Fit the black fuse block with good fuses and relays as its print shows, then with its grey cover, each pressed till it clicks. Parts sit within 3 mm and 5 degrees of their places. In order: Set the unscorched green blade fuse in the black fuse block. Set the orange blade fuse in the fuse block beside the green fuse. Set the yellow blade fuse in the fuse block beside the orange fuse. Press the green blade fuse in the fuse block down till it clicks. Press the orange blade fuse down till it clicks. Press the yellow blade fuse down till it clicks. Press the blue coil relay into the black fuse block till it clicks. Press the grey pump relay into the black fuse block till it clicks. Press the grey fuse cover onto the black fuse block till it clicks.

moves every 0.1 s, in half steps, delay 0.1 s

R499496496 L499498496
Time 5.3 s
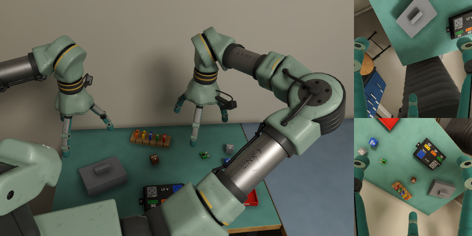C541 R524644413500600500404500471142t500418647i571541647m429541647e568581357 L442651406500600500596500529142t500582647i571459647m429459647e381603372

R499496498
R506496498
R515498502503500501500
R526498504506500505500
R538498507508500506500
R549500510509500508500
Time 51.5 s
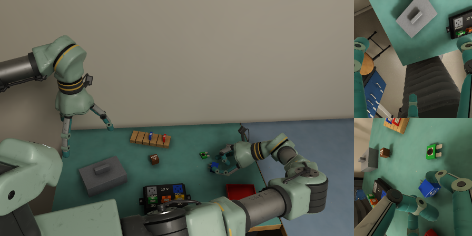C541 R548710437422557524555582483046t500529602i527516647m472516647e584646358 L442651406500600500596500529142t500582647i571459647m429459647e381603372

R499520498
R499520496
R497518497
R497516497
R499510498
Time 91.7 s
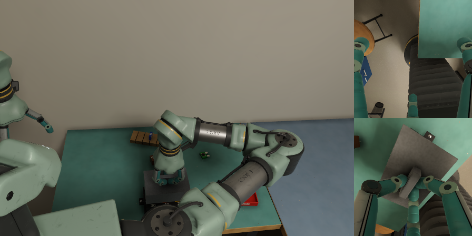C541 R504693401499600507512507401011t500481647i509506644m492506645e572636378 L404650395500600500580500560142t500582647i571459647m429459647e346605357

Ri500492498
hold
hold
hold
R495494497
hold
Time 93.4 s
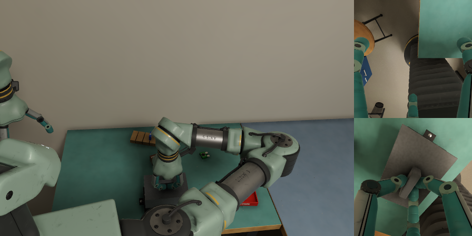C541 R504700401501600507509507401011t500481646i510505644m492506645e571639379 L404650395500600500580500560142t500582647i571459647m429459647e346605357

R499524498
R499522498
R499524498
R499530498
R501534497t500513495i491495495m510493494
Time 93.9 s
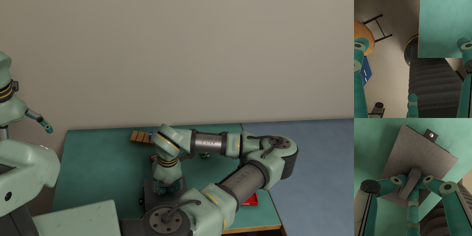C541 R503705400501600507509507401010t500481646i509505644m492506644e571641379 L404650395500600500580500560142t500582647i571459647m429459647e346605357

R501532497
hold
L501498502
R503528495496500499500
hold
R503526495
R503518495
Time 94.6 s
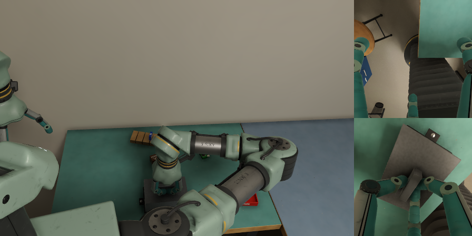C541 R503706401500600508509508401009t500482645i508507643m495507643e571641379 L404650395500600500580500560142t500582647i571459647m429459647e347605357

R503506495
R503498495
R502490493
R500490494
hold
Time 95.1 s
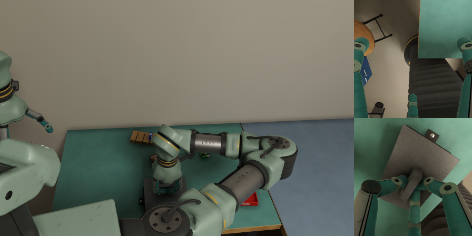C541 R503705401500600507509507401009t500482646i508507644m494507644e571641379 L404650395500600500580500560142t500582647i571459647m429459647e347605357

R500492494
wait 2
R501496496t500509496i495495496m506494495
R501498496t500503499i498499499m502498499
Rt500499500i501500500m499500500
R501494496t500498500i502501500m498501500
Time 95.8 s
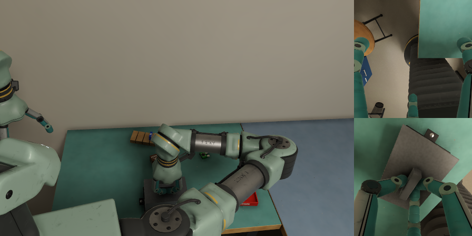C541 R503705401500600507509507401010t500481646i507507644m494507644e571641379 L404650395500600500580500560142t500582647i571459647m429459647e346605357

R499478496497500499500t500497500i503502500m497502500
R499460498t500497499i504502500m496502500
R497436499496500501500t500489500i514507502m484507502e499470504
R497422499494500502500t500481500i522511503m477511502e499464504
R497414499492500500500t500476500i526514502m473514501e496462508
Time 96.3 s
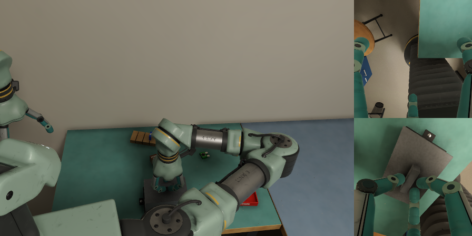C541 R504697400500600505509505401031t500471647i517512645m483512646e571636379 L404650395500600500580500560142t500582647i571459647m429459647e346605357

R499416498492500500500t500475500i527514501m473514501e492464509 Le500500500
R499428498t500475500i526514500m474514500
R499448498496500501500t500478500i525514500m475514500
R497468499t500475499i524514499m475514499
R497486499t500483499i518510499m482510499
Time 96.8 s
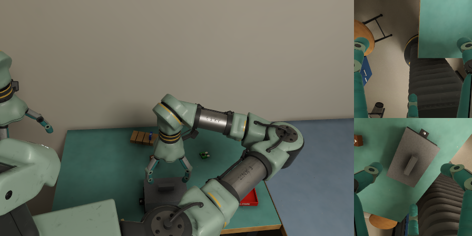C541 R504682400500600500509500400110t500435647i553531647m447531647e571631380 L404650395500600500580500560142t500582647i571459647m429459647e346605357

hold
R499498496t500497500
Rt500500501
hold
Rt500501500
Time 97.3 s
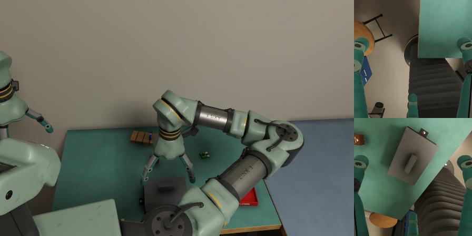C541 R504681401500600500509500400142t500417647i571541646m429541646e571630380 L404650395500600500580500560142t500582647i571459647m429459647e346605357

hold
hold
hold
hold
hold
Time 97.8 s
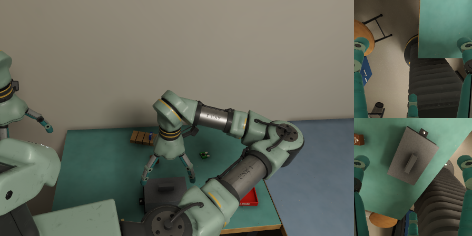C541 R504681401500600500509500400142t500418647i571541646m429541646e571630380 L404650395500600500580500560142t500582647i571459647m429459647e346605357

hold
hold
hold
hold
hold
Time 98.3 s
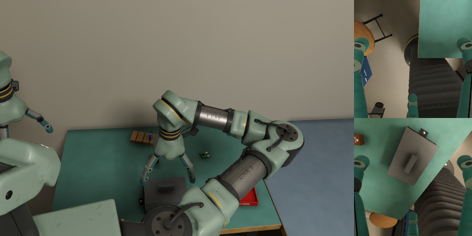C541 R504681401500600500509500400142t500418647i571541646m429541646e571630380 L404650395500600500580500560142t500582647i571459647m429459647e346605357

done
